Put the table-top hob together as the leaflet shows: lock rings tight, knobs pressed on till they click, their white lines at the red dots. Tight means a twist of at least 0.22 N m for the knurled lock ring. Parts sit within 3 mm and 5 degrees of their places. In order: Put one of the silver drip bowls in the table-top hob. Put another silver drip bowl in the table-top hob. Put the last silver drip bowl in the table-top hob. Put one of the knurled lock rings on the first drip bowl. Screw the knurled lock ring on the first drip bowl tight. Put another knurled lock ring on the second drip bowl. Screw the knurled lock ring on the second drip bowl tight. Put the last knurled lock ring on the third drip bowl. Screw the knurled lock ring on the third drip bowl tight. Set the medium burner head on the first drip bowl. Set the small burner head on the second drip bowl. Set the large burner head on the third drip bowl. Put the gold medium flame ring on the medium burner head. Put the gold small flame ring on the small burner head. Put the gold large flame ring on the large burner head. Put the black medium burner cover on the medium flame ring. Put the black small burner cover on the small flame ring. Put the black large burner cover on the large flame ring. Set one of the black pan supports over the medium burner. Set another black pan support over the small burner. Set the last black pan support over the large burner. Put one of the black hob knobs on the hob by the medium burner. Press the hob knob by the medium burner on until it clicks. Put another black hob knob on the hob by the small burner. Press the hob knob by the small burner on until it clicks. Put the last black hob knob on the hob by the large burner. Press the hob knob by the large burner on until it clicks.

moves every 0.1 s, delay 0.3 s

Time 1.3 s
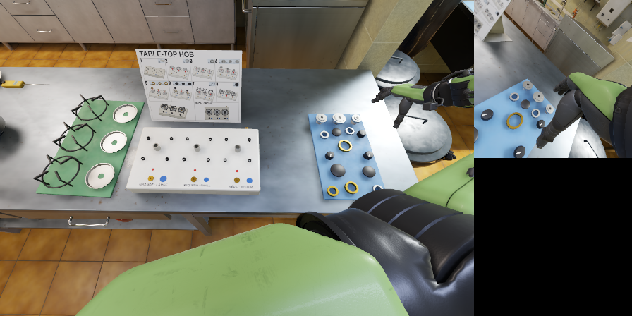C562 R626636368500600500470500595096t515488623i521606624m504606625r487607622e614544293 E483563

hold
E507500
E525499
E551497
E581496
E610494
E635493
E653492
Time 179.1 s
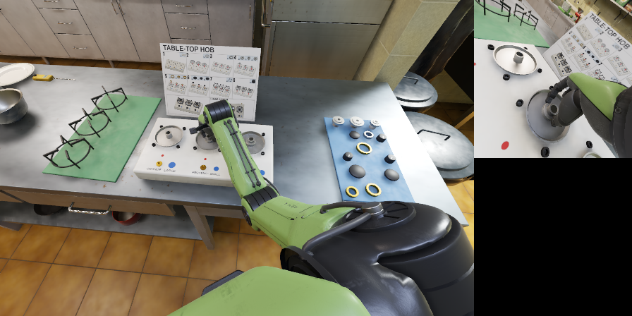C554 R470647380500600499456501590012t499527624i527563625m507543572r490540563e515621298 E474554

Rt520517497
Rt516516497i496485495
Rt514509499i498491497
Rt513497501i498502500
Rt513493501i499506500
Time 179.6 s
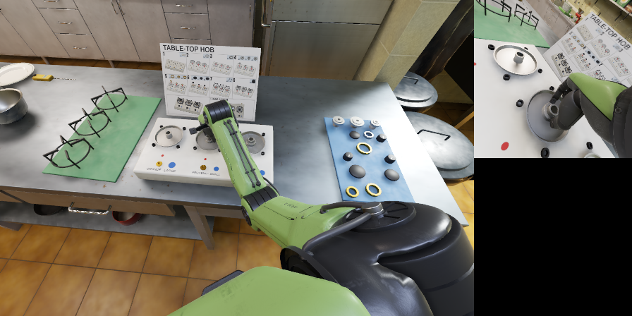C554 R470647380500600500456501590016t503524623i517567625m507543572r490540563e515621298 E474554

hold
hold
hold
hold
hold
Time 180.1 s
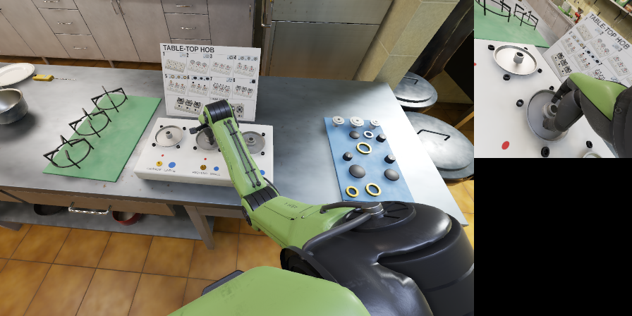C554 R470647380500600499456501590026t516517624i515573625m507543572r490540563e515621299 E474554

Rt499501500i500502500m500500502r500500502
Rm499500502r500500503
Rt499500500i500503500
Rt500497500i500505500
hold
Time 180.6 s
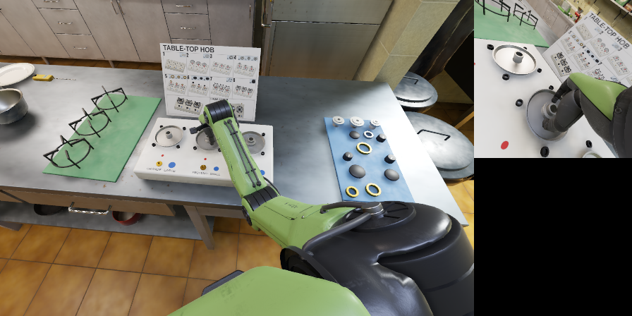C554 R471647380500600499457501590026t515518624i515574625m507543574r490540565e516621298 E474554

Rt500497500
hold
R500492500
R500480500
R499466501
R499456501
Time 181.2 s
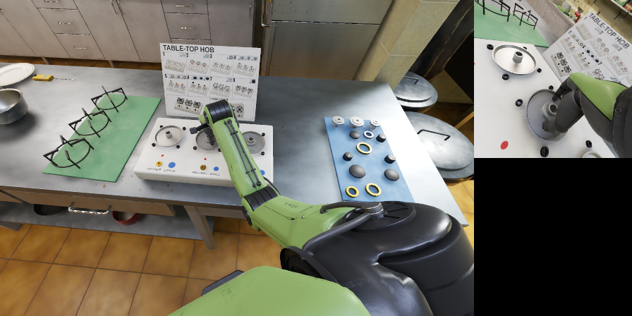C554 R471647380500600499457501590032t515514624i515579625m506543574r490540566e515621299 E474554

R495452506
R489453514500499500500
R483466522500498500500
R480483525500497500500
R484495519
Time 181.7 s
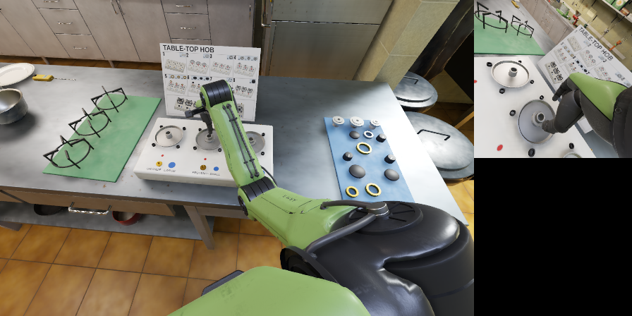C554 R469626382500600500456500590032t515514624i515579625m506543574r490540566e510613308 E474554

hold
R499499501
hold
hold
B496500494
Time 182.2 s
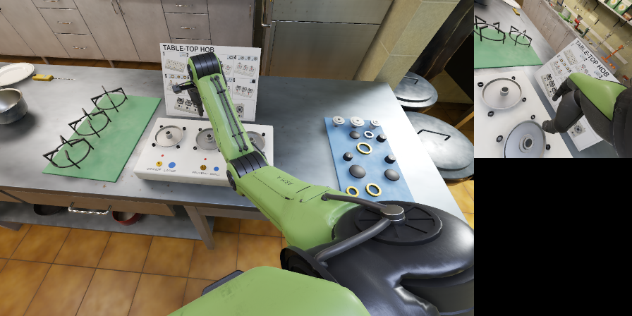C554 R462619391500600499454501589032t515514624i515579625m506543574r490540566e506605314 E474554

B486500480
B473501462
R504497496 B462502447
R505496496 B455502439
B452503436
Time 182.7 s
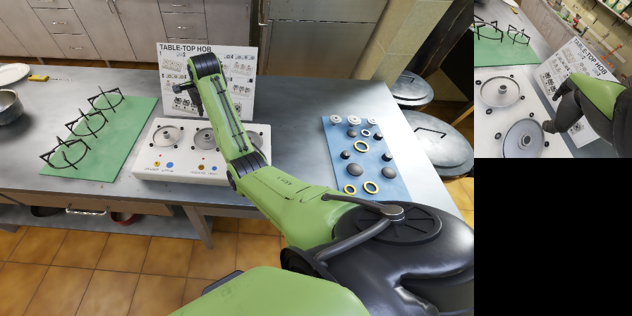C554 R463620390501600499454501589032t515514624i515579625m506543574r490540566e510605310 E474554

B454502437
R498501500500500500500 B460502445
B470501458
B482501474
R497502502 B495500489
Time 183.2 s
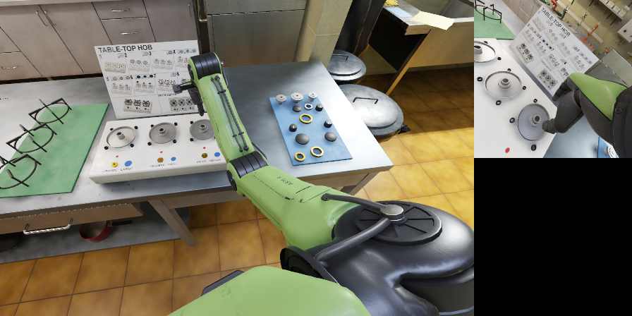C554 R462619391500600500454500589032t515514624i515579625m506543574r490540566e508605312 E474554

B508500490
R497502503 B520500479
B531499464
R502501503 B542498450
B551497441
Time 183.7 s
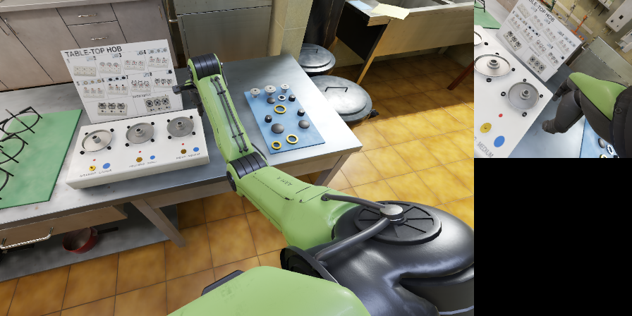C554 R462619391500600500454500589032t515514624i515579625m506543574r490540566e506605316 E474554

B558497435
R499502502 B562496430
B566495425
R502500500 B567495424
B566495428
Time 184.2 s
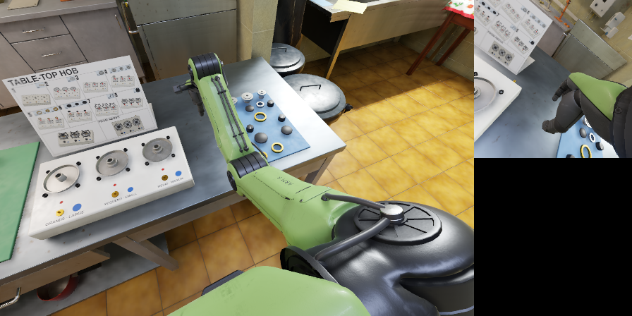C554 R463619391500600500454500589032t515514624i515579625m506543574r490540566e508605317 E474554

B563496431
B558496436
B551497444
B542498454
B532498465
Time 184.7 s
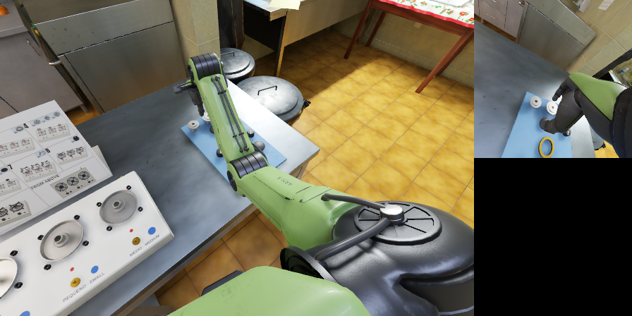C554 R463620391500600500454500589032t515514624i515579625m506543574r490540566e508605316 E474554

R500498498 B520499477
B509499491
R499498497
hold
hold
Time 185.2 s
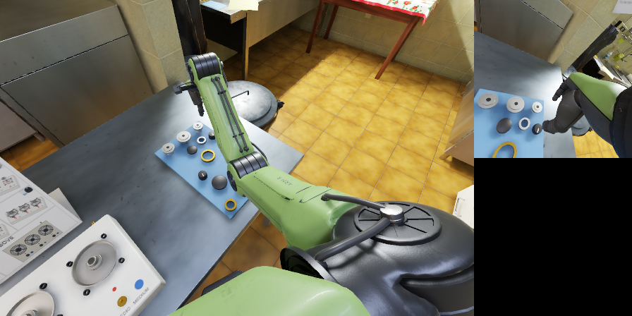C554 R462620390500600499454501589032t515514624i515579625m506543574r490540566e506605313 E474554

hold
hold
hold
hold
R499510493500499500500t500504500i500497500 B500500500
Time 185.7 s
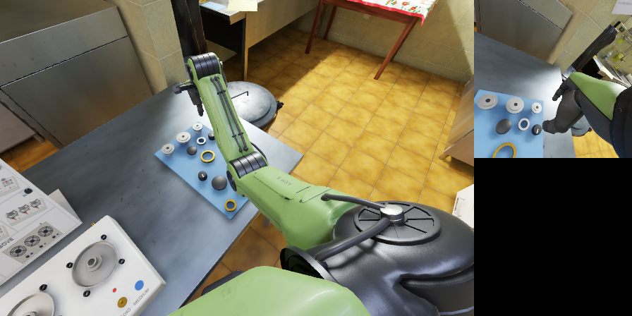C554 R462620391500600500454500589032t515514624i515579625m506543574r490540566e506605313 E474554

R499522487500498500500t500513500i500488500
R499536486500498500500
R499545489t500511500i500489500
R499551494500499500500t501505499i501494499
R500551498t500501500i500498500
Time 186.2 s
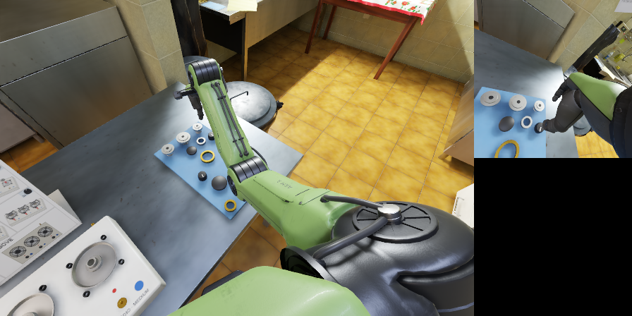C554 R462626387500600500452500588021t515522624i515573625m506543574r490540566e507610308 E474554

R500544500t500503499i500495499
R500534500t501512497i502487497m500500498r500500498
R500518499t500502500i500498500m500501500r501500500
R500506499t501508498i501493498m500500498r500500498
Rt499494502i498507502m500500502r500500501
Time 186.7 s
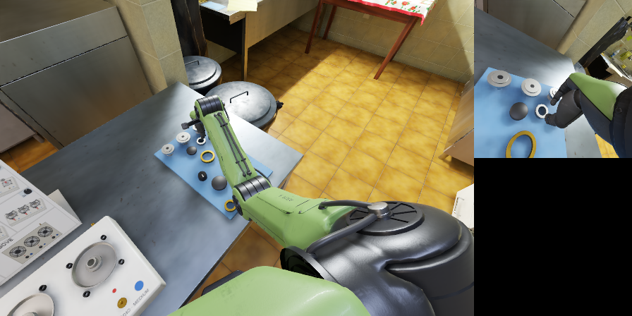C554 R462650385500600500451500587008t515530624i515563625m506543574r490540566e510617302 E474554

hold
Rt499493502
hold
hold
R500508500i500501500
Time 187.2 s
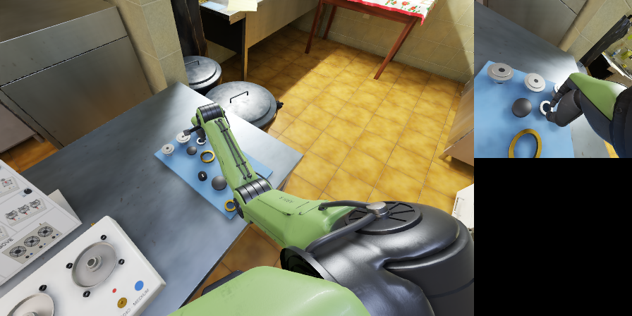C554 R462654385500600500451500587007t515531624i515563625m506543575r490540565e510617302 E474554

R499516500
R499519498
R497517496501499500500
R494510492501497500500
R492500489500496500500
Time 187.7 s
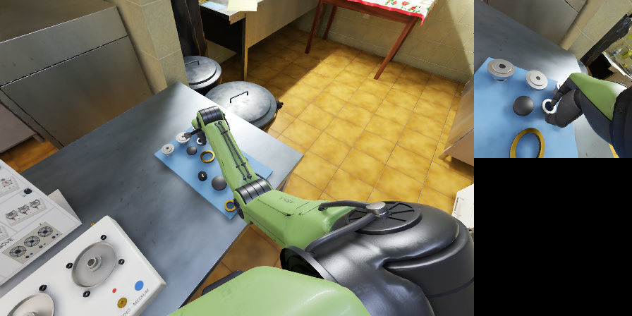C554 R462659385500600500451500587010t515529625i515564625m506544575r490540566e510617301 E474554

R494490492
R498485497
R500489500
R500495501
hold
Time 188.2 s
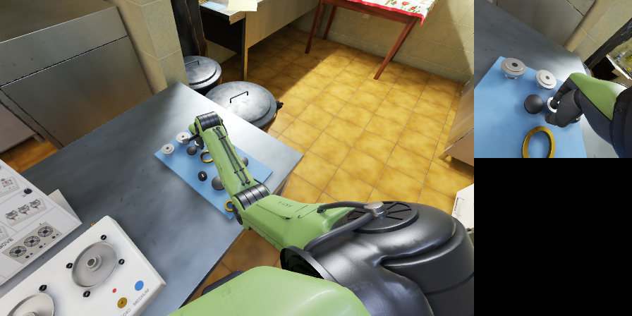C554 R459658381500600500448500585010t515529625i515564625m506544575r490540566e510619299 E474554

hold
R496494508t500496500i499504500
R494489515t500488500i499513500
R495491512t501485500i500516500
R498497504t500488500
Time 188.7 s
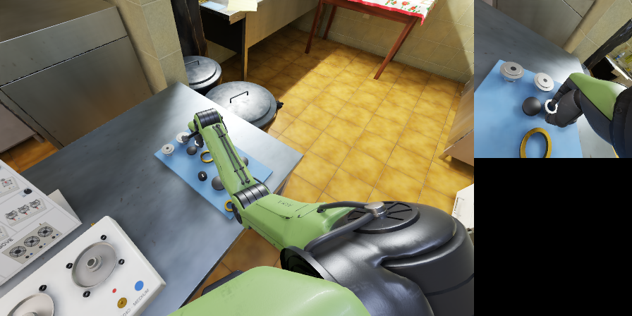C554 R458656383500600500448500585011t515528625i515565625m506544575r490540566e509617300 E474554

hold
hold
R500500500
hold
hold
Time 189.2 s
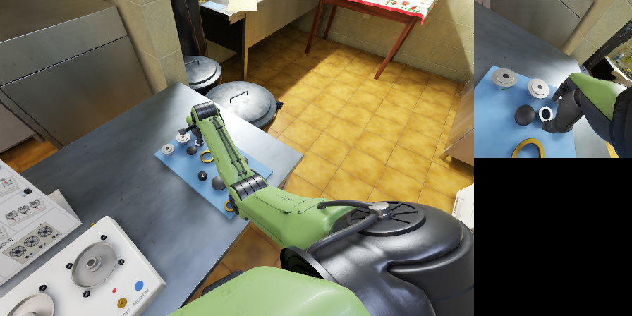C554 R457653386500600500448500585034t515513625i515580625m506543575r490540566e507615303 E474554

hold
R501508501500501500500
R502516503
R501520503500501500500
R500517502
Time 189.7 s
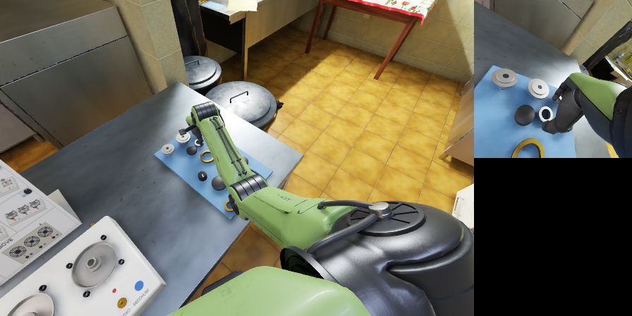C554 R457654386500600500448500585034t515513625i515581625m506543575r490540566e507615303 E474554

R500510500
hold
hold
R500500500
Rt500506500i500496500
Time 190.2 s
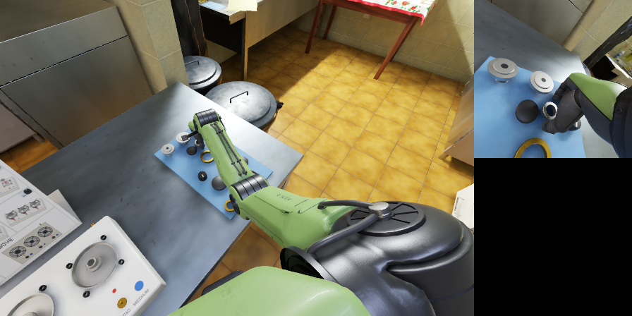C554 R458661387500600500449500586034t515513625i515581625m506543575r490540566e508615303 E474554

Rt500514500i500488500
Ri500488500
Rt500511500i500488500
Rt501508498i501492498m500500499r500500499
R500501500t502517495i503483495m500500497r500500497
R500499500t503525492i504476492
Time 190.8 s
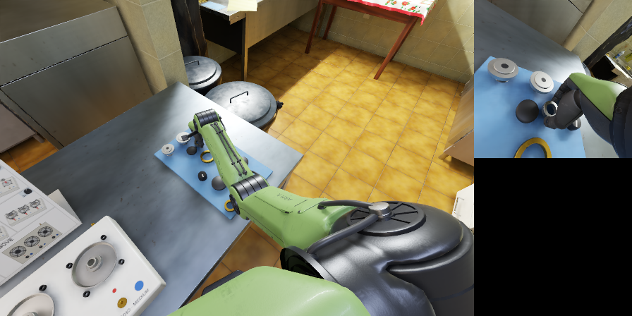C554 R458661387500600500449500586019t515523625i515572626m506543575r490540566e508615303 E474554

R500489500m500500497r500500497
R500477500t502526492i502475492m500500497r500500497
R500464500m500500497
R500456499m500500497r500500497
R499450500500499500500
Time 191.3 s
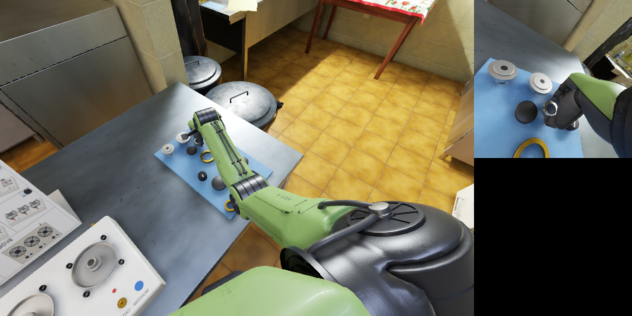C554 R458657387500600500449500586017t515524624i516570625m506543570r490541562e508615303 E474554

R500448500m500500497r500501497
R502448500
R506451499499501500500m500500497r500501498
R514462498499504500500
R519476497500505500500m500501498r500501499
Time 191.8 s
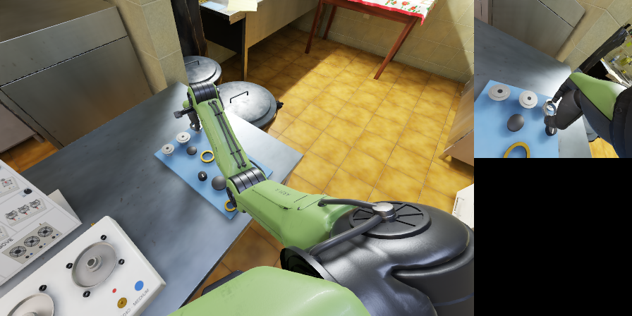C554 R458631386500600501448499586017t515524624i515570625m506543566r490541557e505610308 E474554

R514490497
R505497499499501500500
hold
hold
R500500500500500500500
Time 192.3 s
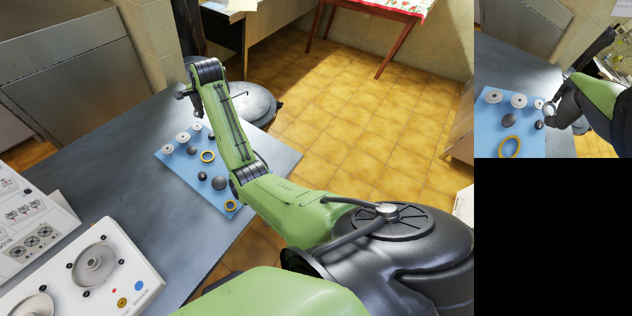C554 R464619385500600500453500588018t515524624i515570625m506544563r490543556e507609310 E474554

hold
B498500503
B492500511
B483500523
B473499535
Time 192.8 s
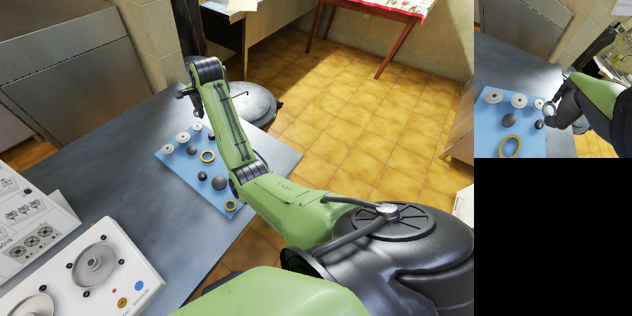C554 R464619386500600500453500588018t515524624i515570625m506544563r490543556e507609310 E474554

R500498496 B464499546
R500498497 B457498555
R500499499 B451497564
B446497571
R500499499 B442496574
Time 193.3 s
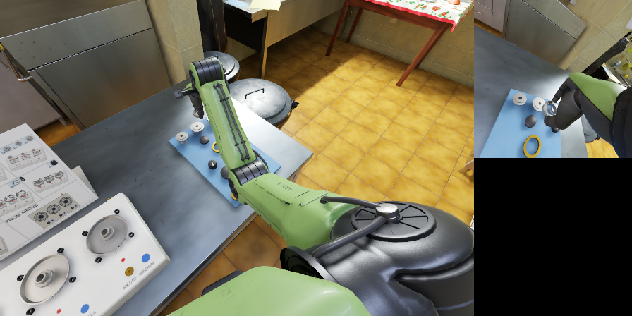C554 R464620385500600500453500588018t515524624i515570625m506544563r490543556e507609310 E474554

B440496578
R500499498 B439496579
B440496577
B443496575
B447496569
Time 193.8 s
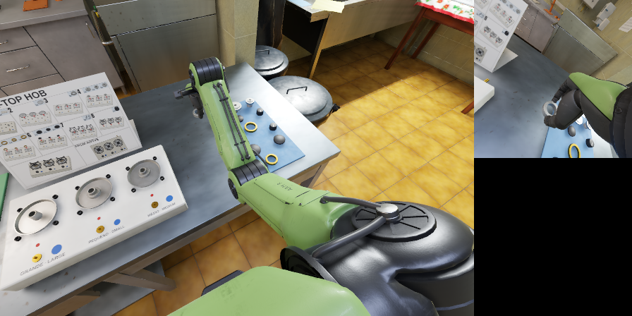C554 R464619386500600500453500588018t515524624i515570625m506544563r490543556e507609311 E474554

R500500501 B453497561
B459498552
B467498542
R501501501t501526492m500501499r500501500 B475499532
B484499519
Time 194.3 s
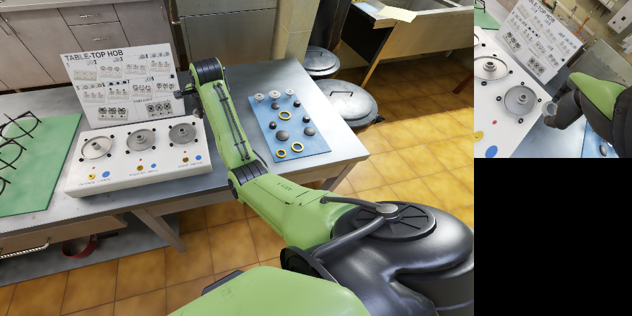C554 R464619386500600500453500588018t515524624i515570625m506544563r490543556e507609311 E474554

R500502502 B494499509
R500501502 B506499511
B519500524
B531500543
R495502503 B541502558
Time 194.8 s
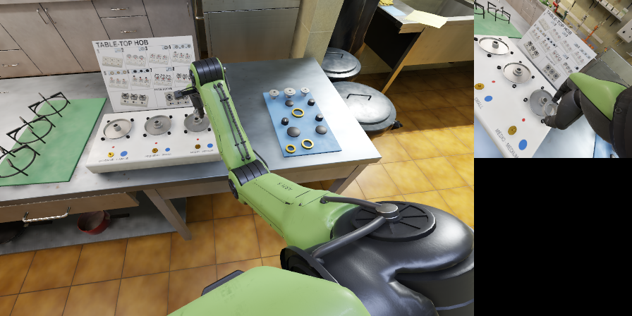C554 R464619386500600500453499588018t514524624i515570625m506545563r490543556e507609311 E474554

B548503569
R497501501 B552503573
B554503573
B551503570
B545503563
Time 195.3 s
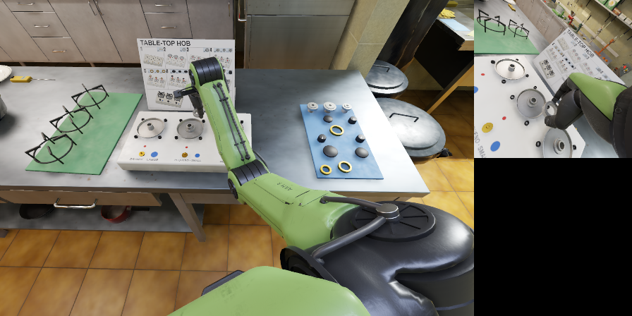C554 R464619385500600500453500588018t514524624i515570625m506545563r490543556e507608310 E474554

B536502550
B525501534
R503497497 B512501517
hold
R503498497
